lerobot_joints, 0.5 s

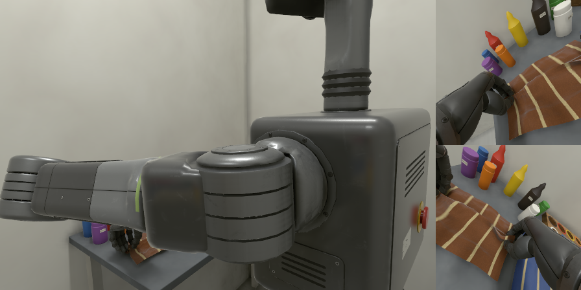R joints 39 17 -31 89 20 -77 26, 579 -131 22, 2 6 -100, 99 10 3, 0, tips 17 49 120, 20 60 126, 4 57 124, -13 54 122, -28 55 109. L joints 88 23 -112 88 39 -59 96, 579 73 22, 10 -4 -99, -99 -10 -10, 0, tips 18 -46 121, 22 -60 125, 4 -58 125, -13 -54 122, -28 -56 109. Torso joints 322. Base. Camera -144 422 448, 69 -70 -16, -71 -70 -3
{"right_j1.pos": 38.7, "right_j2.pos": 17.1, "right_j3.pos": -30.8, "right_j4.pos": 89.0, "right_j5.pos": 20.1, "right_j6.pos": -76.5, "right_j7.pos": 25.9, "right_grip.pos": 0, "right_thumb_x.pos": 17.0, "right_thumb_y.pos": 48.7, "right_thumb_z.pos": 120.0, "right_index_x.pos": 20.3, "right_index_y.pos": 60.3, "right_index_z.pos": 125.7, "right_middle_x.pos": 4.5, "right_middle_y.pos": 56.8, "right_middle_z.pos": 123.8, "right_ring_x.pos": -12.8, "right_ring_y.pos": 53.7, "right_ring_z.pos": 122.0, "right_little_x.pos": -27.7, "right_little_y.pos": 55.2, "right_little_z.pos": 109.4, "left_j1.pos": 87.8, "left_j2.pos": 22.9, "left_j3.pos": -111.8, "left_j4.pos": 88.5, "left_j5.pos": 39.4, "left_j6.pos": -58.9, "left_j7.pos": 96.1, "left_grip.pos": 0, "left_thumb_x.pos": 18.3, "left_thumb_y.pos": -45.5, "left_thumb_z.pos": 121.0, "left_index_x.pos": 22.3, "left_index_y.pos": -59.8, "left_index_z.pos": 125.4, "left_middle_x.pos": 4.3, "left_middle_y.pos": -57.9, "left_middle_z.pos": 124.6, "left_ring_x.pos": -12.6, "left_ring_y.pos": -53.9, "left_ring_z.pos": 121.7, "left_little_x.pos": -27.9, "left_little_y.pos": -55.9, "left_little_z.pos": 109.2, "t1.pos": 321.8, "forward.pos": 0.0, "left.pos": 0.0, "turn_left.pos": 0.0}

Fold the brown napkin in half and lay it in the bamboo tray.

{"right_j1.pos": 40.7, "right_j2.pos": 17.8, "right_j3.pos": -29.6, "right_j4.pos": 93.5, "right_j5.pos": 20.7, "right_j6.pos": -79.9, "right_j7.pos": 26.2, "right_grip.pos": 0, "right_thumb_x.pos": 18.9, "right_thumb_y.pos": 68.3, "right_thumb_z.pos": 109.3, "right_index_x.pos": 19.8, "right_index_y.pos": 41.4, "right_index_z.pos": 118.2, "right_middle_x.pos": 4.8, "right_middle_y.pos": 50.5, "right_middle_z.pos": 120.8, "right_ring_x.pos": -12.8, "right_ring_y.pos": 54.1, "right_ring_z.pos": 122.0, "right_little_x.pos": -27.6, "right_little_y.pos": 55.1, "right_little_z.pos": 109.4, "left_j1.pos": 92.3, "left_j2.pos": 24.7, "left_j3.pos": -110.7, "left_j4.pos": 93.4, "left_j5.pos": 42.3, "left_j6.pos": -62.3, "left_j7.pos": 96.0, "left_grip.pos": 0, "left_thumb_x.pos": 19.3, "left_thumb_y.pos": -68.0, "left_thumb_z.pos": 109.0, "left_index_x.pos": 20.1, "left_index_y.pos": -40.1, "left_index_z.pos": 118.0, "left_middle_x.pos": 4.7, "left_middle_y.pos": -48.9, "left_middle_z.pos": 120.9, "left_ring_x.pos": -12.6, "left_ring_y.pos": -52.1, "left_ring_z.pos": 121.7, "left_little_x.pos": -28.0, "left_little_y.pos": -54.3, "left_little_z.pos": 109.2, "t1.pos": 323.0, "forward.pos": 0.0, "left.pos": 0.0, "turn_left.pos": 0.0}
